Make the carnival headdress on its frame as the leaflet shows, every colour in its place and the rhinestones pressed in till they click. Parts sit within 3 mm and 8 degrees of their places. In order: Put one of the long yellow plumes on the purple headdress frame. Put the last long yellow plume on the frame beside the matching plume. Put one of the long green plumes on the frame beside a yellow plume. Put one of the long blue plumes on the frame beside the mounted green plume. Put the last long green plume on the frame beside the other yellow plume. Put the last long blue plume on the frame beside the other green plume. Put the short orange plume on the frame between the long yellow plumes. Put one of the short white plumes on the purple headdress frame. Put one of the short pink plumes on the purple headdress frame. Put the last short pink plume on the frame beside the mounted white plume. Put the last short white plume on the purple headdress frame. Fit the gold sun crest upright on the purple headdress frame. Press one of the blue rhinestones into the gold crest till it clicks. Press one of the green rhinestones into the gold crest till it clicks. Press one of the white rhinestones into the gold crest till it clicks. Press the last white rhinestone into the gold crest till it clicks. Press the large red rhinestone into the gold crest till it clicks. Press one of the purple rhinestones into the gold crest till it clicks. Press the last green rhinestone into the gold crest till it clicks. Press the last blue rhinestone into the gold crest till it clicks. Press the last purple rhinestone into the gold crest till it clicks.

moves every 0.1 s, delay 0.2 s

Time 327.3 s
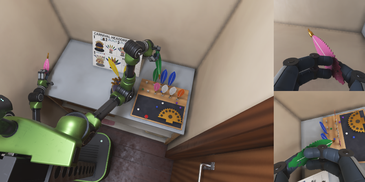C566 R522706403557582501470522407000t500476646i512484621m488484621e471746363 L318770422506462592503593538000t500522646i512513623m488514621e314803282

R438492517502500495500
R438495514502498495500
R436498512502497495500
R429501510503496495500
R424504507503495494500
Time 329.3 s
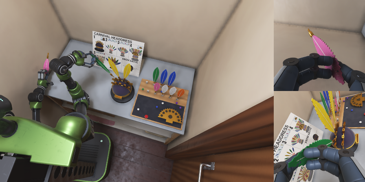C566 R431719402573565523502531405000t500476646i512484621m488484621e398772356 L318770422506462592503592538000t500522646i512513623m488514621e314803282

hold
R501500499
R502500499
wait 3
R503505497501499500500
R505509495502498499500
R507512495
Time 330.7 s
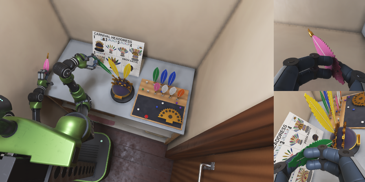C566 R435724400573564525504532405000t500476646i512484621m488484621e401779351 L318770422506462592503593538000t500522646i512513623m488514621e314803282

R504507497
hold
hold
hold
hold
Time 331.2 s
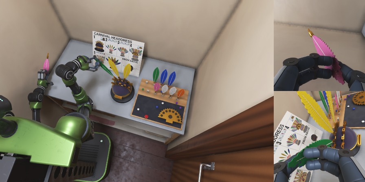C566 R436727400573564525504533406000t500476646i512484621m488484620e403781349 L317770422506462592504592538000t500522646i512513623m488514621e314803282

R502501500t500506499i500498499m500498499
R502500500t500501500i500499500m500499500
R502499501t500499500i500501501m500501501
R500496501t500498500i500503501m500503501
R495488503t500497500i500504502m500504502
R489478504t500492500i500517512m500518512
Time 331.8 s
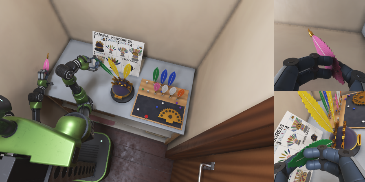C566 R436727400573564525504532405000t500474646i512485621m488485621e403781350 L318770422506462592503593538000t500522646i512513623m488514621e314803282

R485474504t500486500i500532519m500531519
R486473505t500490499i500535518m500535519
R498474509t500496499i500532513m500531513
R513473516501500501500i500521507m500522507
R531469523502501503500i500513503m500513503
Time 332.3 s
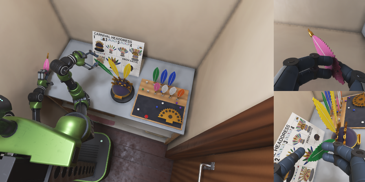C566 R431717403573564525504532405043t500462645i512522643m488522643e398771357 L317770422506462592504592538000t500522646i512513623m488514621e314803282

R545466527503502504500i500507501m500507501
R557466528503503507500i500504501m500504501
R566470525502504509500
R573477520502504511500
R577485514502505513500m500501500
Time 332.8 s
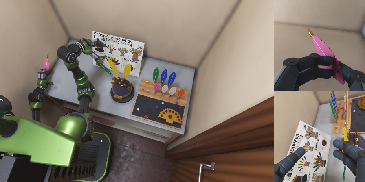C566 R451703415569569524498535406056t500462645i512536647m488536646e414756372 L318770422506462592503593538000t500522646i512513623m488514621e315803282

R580494508502505514500
R580502502501505515500
R576509496502504515500
R570514492502503514500
R563517489503502513500
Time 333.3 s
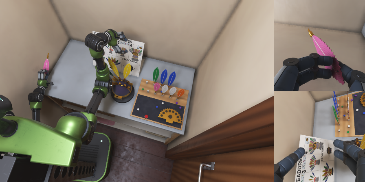C566 R485702419554582520483534408057t500462645i512536647m488536646e447746374 L318770422506462592503593538000t500522646i512513623m488514621e315803282

R559520487503501511500
R559525484503500511500
R561529480504500510500
R562535476505499510500
R562538473506497509500
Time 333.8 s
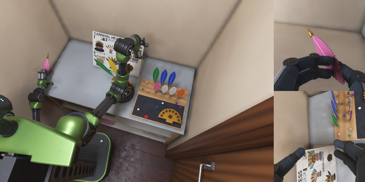C566 R510710414540589522476534409057t500462645i512536647m488536646e467748365 L318770422506462592503593538000t500522646i512513623m488514621e315803282

R560543471506496508500
R556545470507495507500
R549544471507495505500
R540540473506495504500
R528533479505496502500
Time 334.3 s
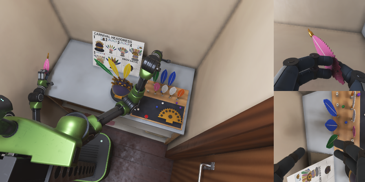C566 R539731401526591533476539411057t500462645i512536647m488536646e486762340 L318770422506462592503592538000t500522646i512513623m488514621e315803282

R517527485503497501500
R507529491
R501534495
R498533496
R498526497
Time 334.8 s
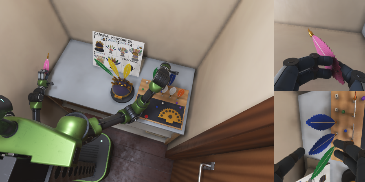C566 R547744395523590538479543412057t500462645i512536647m488536646e487769330 L318770422506462592503592538000t500522646i512513623m488514621e315803282

R498515498
hold
hold
hold
hold
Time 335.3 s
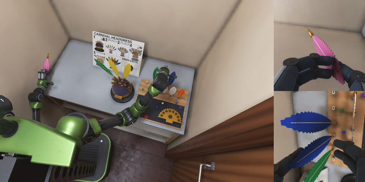C566 R546753395523590538479543412057t500462645i512536647m488536646e482775327 L318770422506462592503592538000t500522646i512513623m488514621e315803282

hold
R498498499
R497498499
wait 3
Rt500509500i500492500m500492500
Rt500509501i500496502m500496502
Rt500509501i500489498m500489498
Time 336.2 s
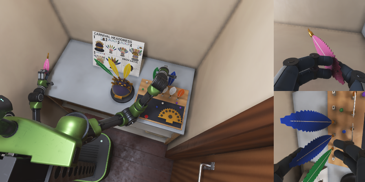C566 R546753395523590538479543412056t500463645i512536647m488536646e482775327 L318770422506462592503593538000t500522646i512513623m488514621e314803282

Rt500509500i500489498m500489498
Rt500510500i500489498m500489498
Ri500489497m500489497
Ri500490497m500490497
Ri500490496m500490496
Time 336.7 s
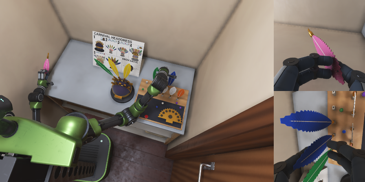C566 R546753395523590538479543412024t500479646i512520645m488520645e482775327 L318770422506462592503593538000t500522646i512513623m488514621e314803282

Ri500490496m500490496
Ri500490496m500490496
Ri500490495m500491495
Ri500491495m500491495
Ri500491495m500491495
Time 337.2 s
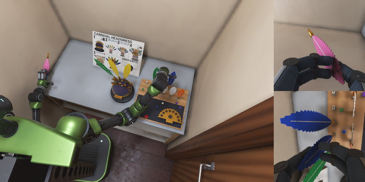C566 R546753395523590538479543412008t500481646i512506640m488506639e482775327 L318770422506462592503593538000t500522646i512513623m488514621e314803282

Ri500491494m500491494
R499498499i500492494m500492494
R499497499i500492494m500492494
R499493499t500501499i500492494m500492494
R499488499t500503498i500492493m500492493
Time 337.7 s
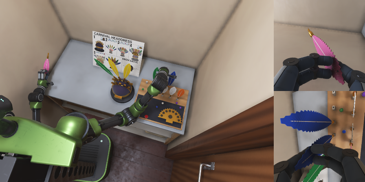C566 R546753395523590538479543412000t500479646i512493631m488493630e482775327 L318770422506462592503593538000t500522646i512513623m488514621e314803282

R499483499t500506497i500493493m500493493
R499477499t500509497i500493493m500493493
R499469499t500513496i500493493m500493493
R498459499500500499500t500514496i500493493m500493493
R492444501499503496500
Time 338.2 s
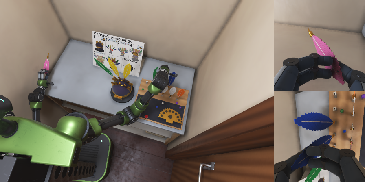C566 R546745395523590538479543412000t500477646i512487625m488486623e485771329 L318770422506462592503592538000t500522646i512513623m488514621e314803282

R483432503498507492500
R472426503496512487500
R463427502494514483500
R454432499493516480500
R446438496492516478500
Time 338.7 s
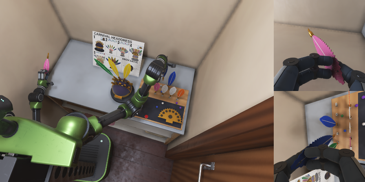C566 R540721396536588532475542413000t500477646i512485622m488485621e489759338 L318770422506462592503592538000t500522646i512513623m488514621e315803282

R439446492491515477500
R434454490489513478500
R435465488489510480500
R437475488490507483500
R437484487490504485500
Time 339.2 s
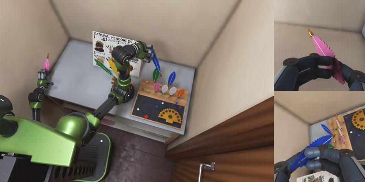C566 R514695393569571509470540413000t500477646i512485622m488485620e466747366 L318770422506462592503593538000t500522646i512513623m488514621e314803282

R435490487490501487500
R429496487489498489500
R426502488490496491500
R427509490490494493500
R430514493492493494500
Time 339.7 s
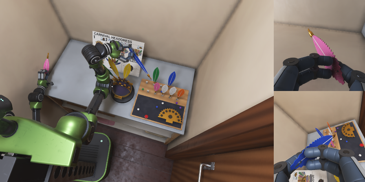C566 R488690388581558499475534409000t500477646i512485622m488485620e442748374 L318770422506462592503593538000t500522646i512513623m488514621e314803282

R430521496493491496500
R429526499494490498500
R429532503495489499500
R430535507496489499500
R433539512497489500500
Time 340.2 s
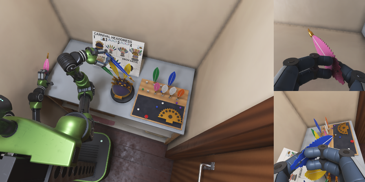C566 R453699387585553506491524403000t500477646i512485622m488485620e404760367 L318770422506462592503593538000t500522646i512513623m488514621e314803282

R436541516498490500500
R440545521500492500500
R443546526501493500500
R448546530501495499500
R455544531501497499500
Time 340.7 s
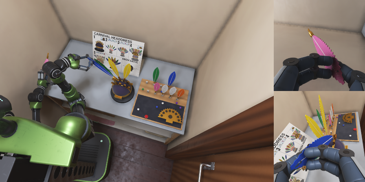C566 R424718395584552516505522403000t500477646i512485622m488485620e390776349 L318770422506462592504593538000t500522646i512513623m488514621e314803282

R464539529501498498500
R474531525
R489522516501500499500
R501515506
R506508500
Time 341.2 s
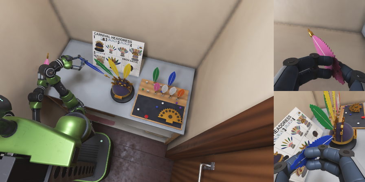C566 R409733407585549519509523403000t500477646i512485622m488485620e389782341 L317770422506462592504593538000t500522646i512513623m488514621e314803282

hold
hold
hold
hold
hold
hold
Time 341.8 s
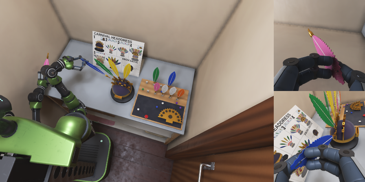C566 R410736408585549519508523403000t500477646i512485622m488485620e391784339 L318770422506462592504593538000t500522646i512513623m488514621e314803282

R502500499
hold
R502500499
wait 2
R504502497501499500500
R507504495502498500500
R509505495
R508505497
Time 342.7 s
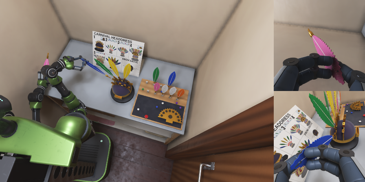C566 R411737408585549519509524403000t500477646i512485622m488485620e392784339 L317770422506462592504593538000t500522646i512513623m488514621e314803282

R506504498
R506505497
R508506496
R510508496
R511508496
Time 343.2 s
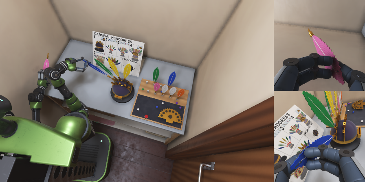C566 R414739407585549522510525404000t500477646i512485622m488485620e394787336 L318770422506462592504593538000t500522646i512513623m488514621e314803282

R510508496
R507505497
hold
hold
hold
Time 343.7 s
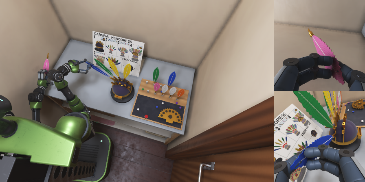C566 R418742406585549522510525404000t500477646i512485621m488484620e398790334 L318770422506462592503593538000t500522646i512513623m488514621e314803282

hold
R502500499t500507499i500498499m500498499
R502500500t500501500i500499500m500499500
R501499501t500499500i500501501m500501501
R499497502
R492491504
R484483506i500503502m500503502
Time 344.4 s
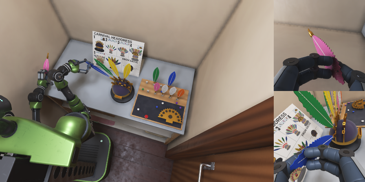C566 R418742406585549521510525404000t500475646i512486622m488485621e398790334 L318770422506462592504593538000t500522646i512513623m488514621e314803282

R478478508t500501499i500517514m500518516
R478480508i500519515m500521518
R483499507498499498500t500502500i500518515m500518515
R488520506494497496500t500503500i500515510m500514509
R493536499490496494500i500513508m500512507
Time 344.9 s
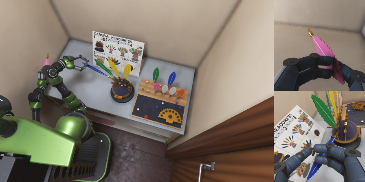C566 R410736410585549521510524404010t500476646i512503637m488504638e391784340 L317770422506462592504593538000t500522646i512513623m488514621e314803282

R497539489488497493500i500510505m500510505
R504535473487498492500i500507503m500508503
R512528460487499491500i500504502m500505502
R522519452486500490500i500503501
R529512451486501490500
